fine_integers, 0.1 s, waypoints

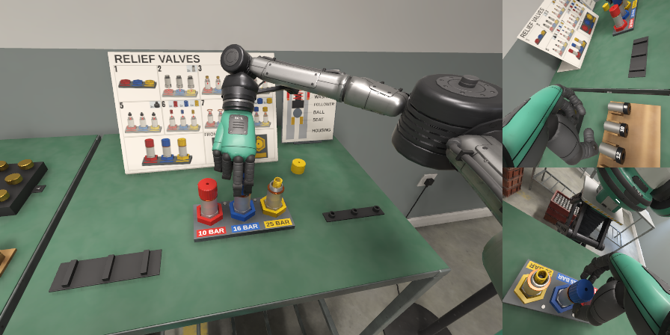R 489 -169 103, 0 1 -100, -93 36 1, 41, tips 15 19 125, 24 75 125, 6 75 125, -10 40 66, -22 40 59. L 521 361 152, 0 0 -100, -51 86 0, 13, tips 17 -27 107, 17 -67 108, 6 -43 74, -10 -41 66, -22 -40 59. Base. Head -22 31. Camera 150 -33 433, 71 -32 -63, -37 -93 6
48856,-16897,10295,-17698,25918,148,4117,1517,1869,12458,2376,7482,12539,576,7489,12539,-964,4044,6619,-2164,3956,5913,52143,36077,15216,8246,-30279,29,1315,1721,-2703,10655,1720,-6699,10790,634,-4336,7378,-960,-4070,6569,-2166,-3957,5925,0,0,0,-3805,5389

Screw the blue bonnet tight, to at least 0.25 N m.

48878,-16904,10255,-17641,25983,89,3392,1517,2369,12458,2376,6982,12539,676,6989,12539,-967,4076,6459,-2145,3925,5823,52173,36003,15230,8246,-30279,28,1390,1711,-2604,10663,1700,-6683,10788,634,-4358,7317,-962,-4078,6431,-2153,-3957,5929,-3,12,1,-3780,5388
